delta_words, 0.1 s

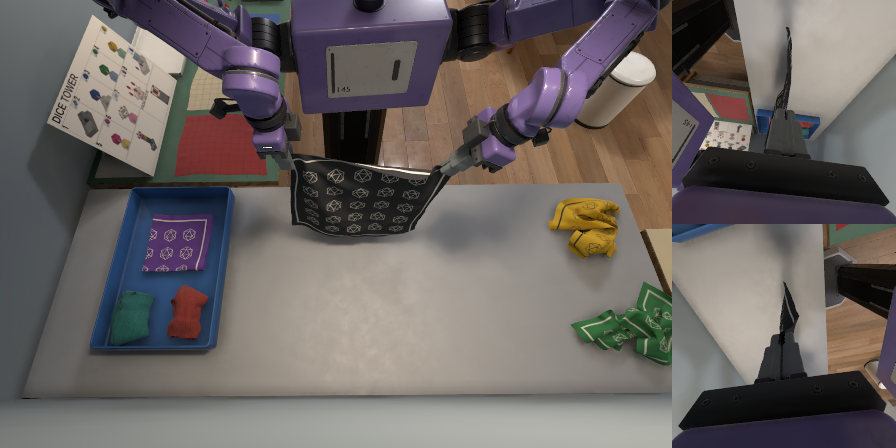R -103 580 404, 11 99 0, 5 0 100, 6. L 213 582 388, -47 88 2, -4 0 -100, 2. Base. Camera 1757, -1 91 42, 100 1 0

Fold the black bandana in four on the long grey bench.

R right 0 close 4 L right 0 close 2
